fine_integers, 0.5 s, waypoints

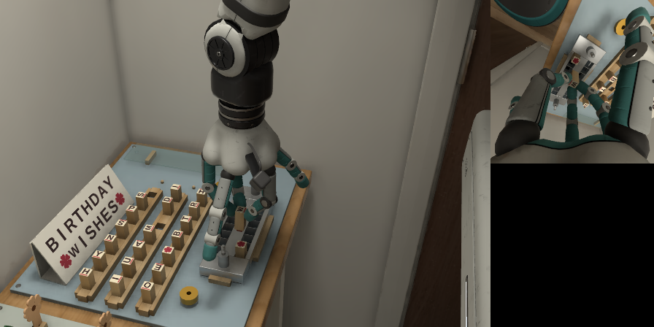R 433 -151 88, 0 0 -100, 92 -39 0, 11, tips 0 -14 146, 102 -33 138, 8 12 146, -8 10 146, -102 -33 138. Base. Camera 234 445 597, 25 -78 -57, -95 -31 0
43268,-15114,8764,26139,17347,16,1145,0,-1384,14602,10193,-3308,13797,837,1207,14638,-769,1004,14592,-10194,-3305,13797,0,0,0

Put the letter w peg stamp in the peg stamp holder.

42646,-14775,8371,26178,17362,-23,0,0,-1151,14491,10158,-3305,13820,661,939,14474,-667,904,14533,-10158,-3301,13820,1,8,5
